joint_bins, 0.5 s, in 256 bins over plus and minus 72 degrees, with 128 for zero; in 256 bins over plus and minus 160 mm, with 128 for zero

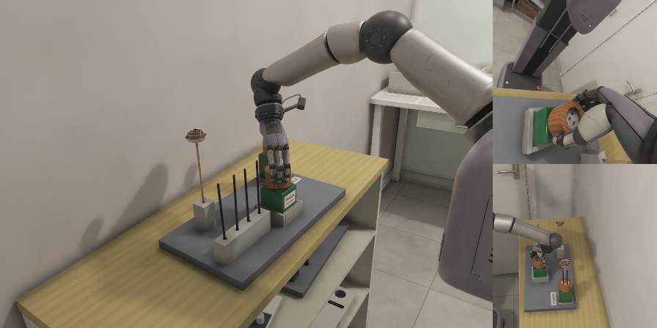R joints 126 6 2 65 19 -90 -142, 505 -134 137, 0 0 -100, -70 72 1, 64, tips 13 1 105, 18 78 106, 3 78 106, -11 78 102. Torso joints 774. Base. Camera 40 543 548, 58 -69 -43, -78 -62 -5

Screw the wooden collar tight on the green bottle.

133 130 126 137 136 139 140 163 128 133 128 128 124 128 129 125 127 128 122 128 128 128 128 128
